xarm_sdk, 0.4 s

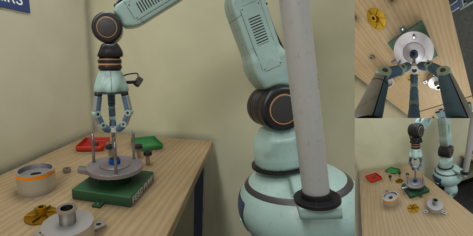R 380 149 184, 0 0 -100, -50 87 0, 17, tips 0 -15 146, 15 9 146, -14 9 146. Base. Camera 26 799 356, 25 -95 -20, -97 -26 0
arm.set_servo_cartesian([379.5, 149.3, 183.8, 179.9, -0.2, -150.0])
arm.set_gripper_position(100)
arm.move_thumb(0.0, -15.1, 146.1)
arm.move_index(14.9, 8.9, 145.9)
arm.move_middle(-14.2, 8.9, 146.3)
base.move(0.0, 0.0, 0.0)

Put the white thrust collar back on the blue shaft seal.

arm.set_servo_cartesian([379.5, 148.9, 172.6, 179.9, -0.2, -150.0])
arm.set_gripper_position(12)
arm.move_thumb(0.0, -1.0, 139.1)
arm.move_index(-3.7, -0.8, 135.8)
arm.move_middle(4.9, -2.1, 134.1)
base.move(-0.2, 0.1, 0.0)
